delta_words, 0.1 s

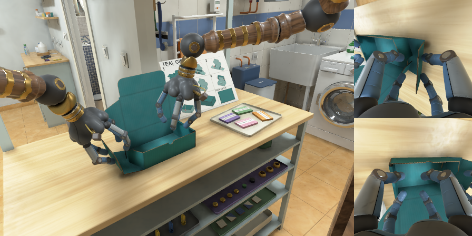R -22 400 782, -24 97 -4, -96 -23 15, 64, tips 0 -42 180, 42 0 179, 0 41 179, -41 0 179. L -233 435 659, 40 87 29, -9 35 -93, 69, tips 0 45 179, 45 0 179, 0 -44 179, -44 -1 179. Base. Camera 1377, -2 44 90, 100 4 0

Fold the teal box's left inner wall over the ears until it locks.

R left 27 up 5 near 7 tipnear 4 tipright 1 open 5t500498500i502500500m500503500r497500500 L left 27 down 9 near 19 tipaway 5 tipright 7 close 1t500499500i500499500m500500500r501500500 B500500500
